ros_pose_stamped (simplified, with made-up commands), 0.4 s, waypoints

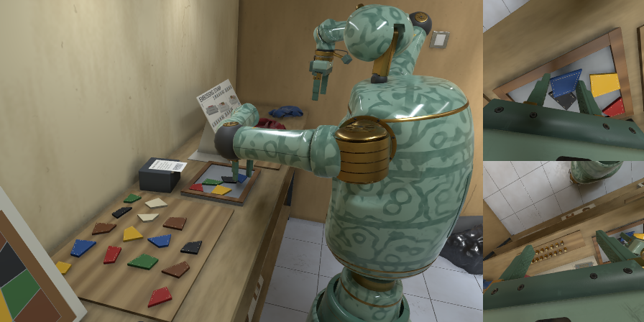R 307 -363 311, 0 0 -100, 0 100 0, 110. L 476 -88 54, -1 1 -100, 49 87 1, 46. Base. Camera 31 909 585, 38 -83 -40, -90 -43 4
right_pose: {position: {x: 0.3071, y: -0.3631, z: 0.3105}, orientation: {x: 0.000, y: 1.000, z: 0.000, w: 0.000}}
right_gripper: {position: 0.1100}
left_pose: {position: {x: 0.4764, y: -0.0879, z: 0.0535}, orientation: {x: -0.252, y: -0.968, z: -0.005, w: 0.005}}
left_gripper: {position: 0.0464}
base: {forward: 0.0000, left: 0.0000, turn_left: 0.000}

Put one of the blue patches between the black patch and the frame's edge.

right_pose: {position: {x: 0.3069, y: -0.3625, z: 0.3105}, orientation: {x: 0.000, y: 1.000, z: 0.000, w: 0.000}}
left_pose: {position: {x: 0.4755, y: -0.1106, z: 0.0417}, orientation: {x: -0.190, y: -0.982, z: -0.001, w: -0.001}}
left_gripper: {position: 0.0420}
base: {forward: -0.0001, left: 0.0002, turn_left: 0.000}
